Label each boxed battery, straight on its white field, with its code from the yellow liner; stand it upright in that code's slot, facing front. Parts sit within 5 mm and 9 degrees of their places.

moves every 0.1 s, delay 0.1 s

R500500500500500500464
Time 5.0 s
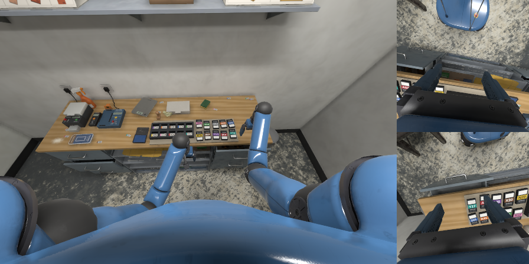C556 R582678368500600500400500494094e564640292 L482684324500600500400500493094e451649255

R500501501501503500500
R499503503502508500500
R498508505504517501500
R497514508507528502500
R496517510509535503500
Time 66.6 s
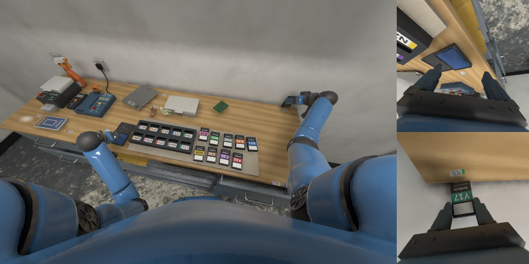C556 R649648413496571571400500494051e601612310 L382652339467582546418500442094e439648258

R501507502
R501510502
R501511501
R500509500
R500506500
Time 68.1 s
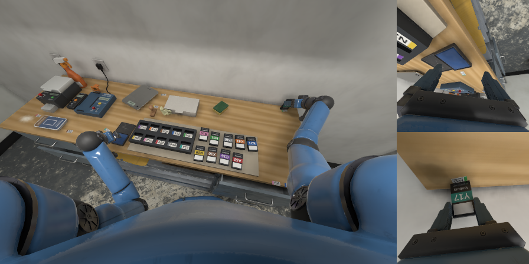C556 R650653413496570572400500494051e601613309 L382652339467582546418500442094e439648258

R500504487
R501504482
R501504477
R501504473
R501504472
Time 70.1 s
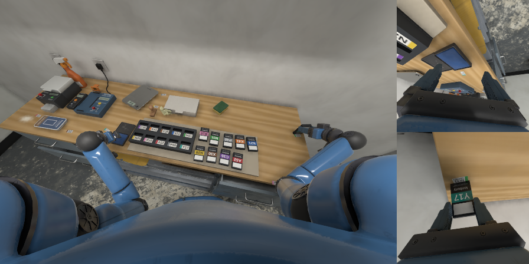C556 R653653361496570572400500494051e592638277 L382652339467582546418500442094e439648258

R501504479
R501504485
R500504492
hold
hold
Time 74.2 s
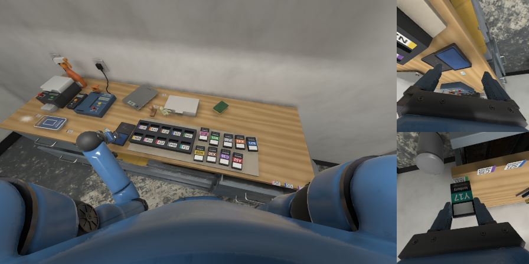C556 R644653286515569571402500520051e565649252 L382652339467582546418500442094e439648258

R498504491
R499504495
R499504497
hold
R500504498497499501500
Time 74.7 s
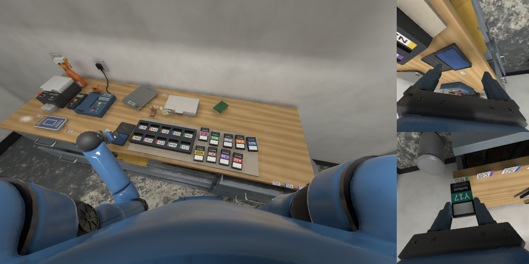C556 R644653283515569571402500520051e565649251 L382652339467582546418500442094e439648257

hold
hold
R500504501
R501504502
R501501504499500500500
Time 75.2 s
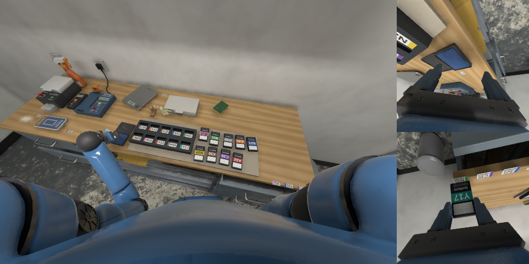C556 R644653283514570570402500519051e565649251 L382652339468582546418500442094e439648258

R501497504
R501491504
R500487502
R500491500
hold
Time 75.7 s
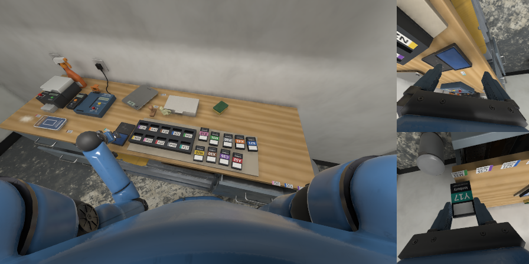C556 R644650284514571569402500519051e567648251 L382652339467582546418500442094e439648257

R500499500
hold
R500500500 L500499500
L500495500
L501490501500501500465
L506485508499503500500
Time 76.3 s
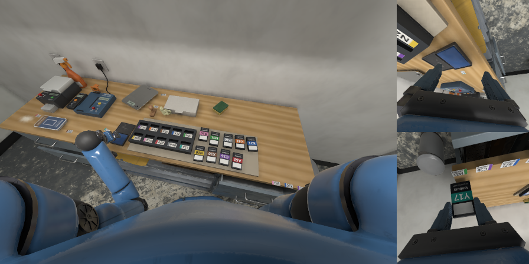C556 R644649284514570570402500519051e567648251 L382650339467582546418500442094e439648258

L513483518497506500500
L523490532495512499500
L531498543494516499500
L535501547494518499500
L536501547495519499500
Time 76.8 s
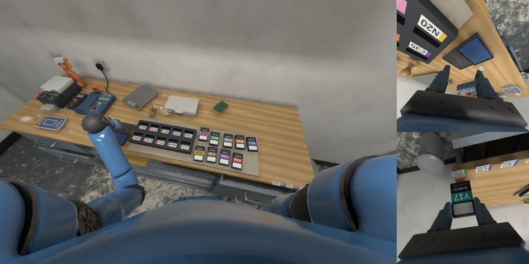C556 R644649284514571570402500519051e567648251 L393646355478586545408497460059e435645270

L536500547496519498500
L535500547496519498500
L535501548497519499500
L535501548498519499500
L534500545499518498500
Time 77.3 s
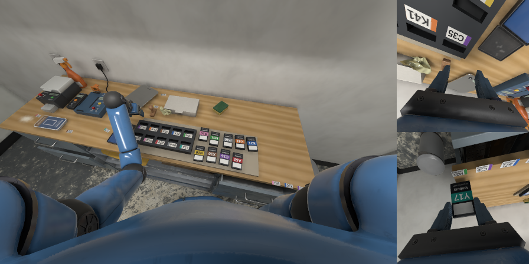C556 R644649284514570570402500519051e567648251 L413646382496590543400497496059e434637290

L530499540500517498500
L522500529500512498500
L513500518500507499500
L505500508501504500500
hold
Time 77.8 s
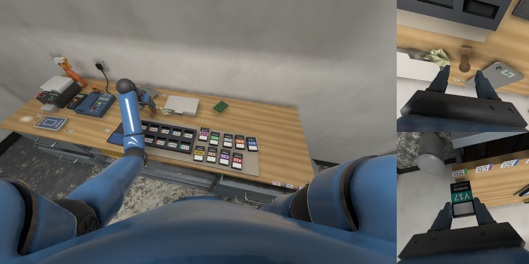C556 R644649284514571570402500519051e567648251 L425646398508591541402500519059e435627303

hold
hold
L499503501
L498507503
L498514505
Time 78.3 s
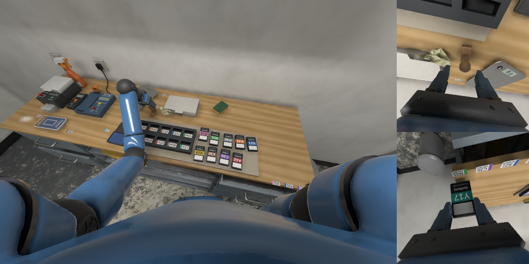C556 R644649284514571570402500519051e567648251 L425647399508591542402499520059e435627303

L498518508
L500520508
L501519508500500499500
L501514506
L501508504
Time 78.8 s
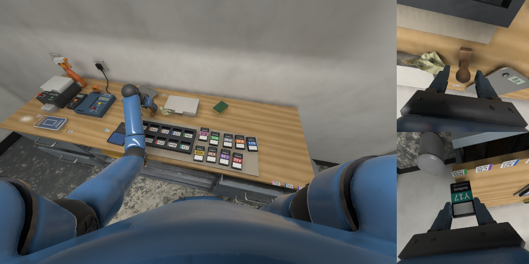C556 R644649284514571570402500519051e567648251 L425657403509591541402501520059e435627304

L501503502
hold
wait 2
L500500500500500500496
hold
hold
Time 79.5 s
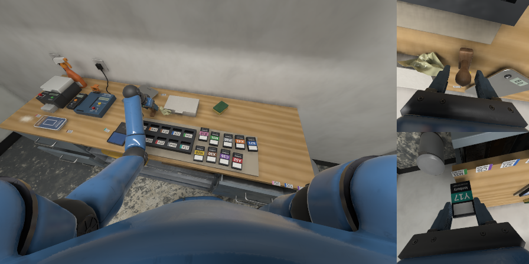C556 R644649284514571570402500519051e567648251 L425659404509591541402500520059e435627304

L499500500500500500496
hold
L500499500500500500496
hold
L500500499500500500496
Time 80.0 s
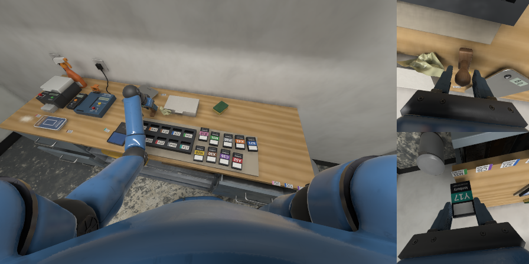C556 R644649284514571570402500519051e567648251 L425659404509591541402500520047e435627304

hold
L500500500500500500496
hold
L500499500500500500496
hold
